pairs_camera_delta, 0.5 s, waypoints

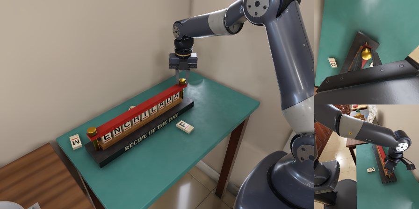R 109 -103 917, 4 78 63, 100 0 -6, 29. Camera 626, -3 -78 -62

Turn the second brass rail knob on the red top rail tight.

position x=+0 y=+0 z=+0 rotation rx=+2.5 ry=+52.4 rz=+42.7 grip=-14
